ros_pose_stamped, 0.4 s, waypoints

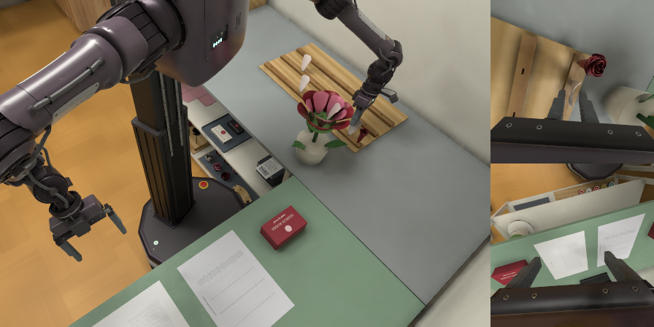R 70 -450 959, 42 0 -91, 42 89 19, 110. L 449 454 833, -1 -30 -95, -13 -95 30, 24. Base. Camera 510 -612 1822, -25 54 -81, 85 52 8
right_pose: {position: {x: 0.0703, y: -0.4498, z: 0.9591}, orientation: {x: 0.233, y: 0.948, z: 0.050, w: 0.209}}
right_gripper: {position: 0.1100}
left_pose: {position: {x: 0.4490, y: 0.4535, z: 0.8328}, orientation: {x: 0.987, y: -0.063, z: 0.004, w: 0.151}}
left_gripper: {position: 0.0235}
base: {forward: 0.0000, left: 0.0000, turn_left: 0.000}

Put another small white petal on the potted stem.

right_pose: {position: {x: 0.0702, y: -0.4495, z: 0.9591}, orientation: {x: 0.233, y: 0.948, z: 0.050, w: 0.209}}
left_pose: {position: {x: 0.4502, y: 0.4523, z: 0.8311}, orientation: {x: 0.987, y: -0.063, z: 0.005, w: 0.151}}
left_gripper: {position: 0.0000}
